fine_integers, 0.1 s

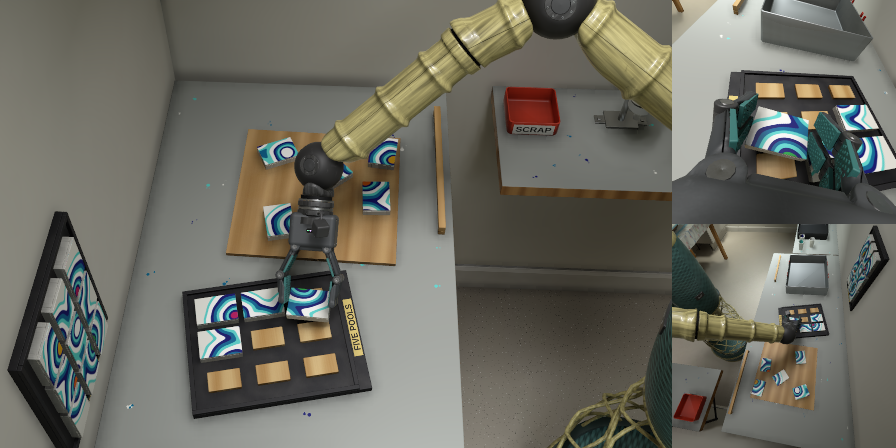R 769 184 83, -27 73 -63, 95 31 -5, 74. Base. Camera 375 908 1384, 26 -55 -80, -90 -44 1
76912,18382,8274,-13811,-18674,-6054,7423,0,0,0

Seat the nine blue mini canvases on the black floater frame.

75247,20370,7751,-11528,-19925,-4820,6625,21,0,0
